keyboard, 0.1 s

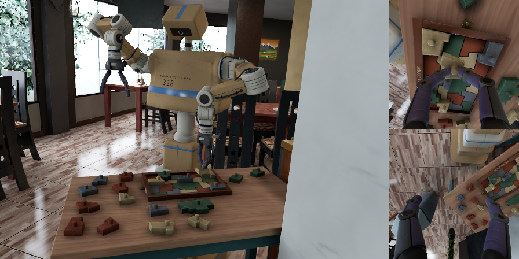R -354 171 1370, 0 100 0, 91 0 -41, 126, tips 0 -74 146, 0 74 147. L 63 455 1242, 0 100 -1, 48 -1 -88, 8, tips 0 14 146, 0 -11 146. Base. Camera 1261, 1 23 97, 100 -5 0

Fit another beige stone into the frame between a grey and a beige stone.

R> a1 L> a5 f4 w3 q1 x8
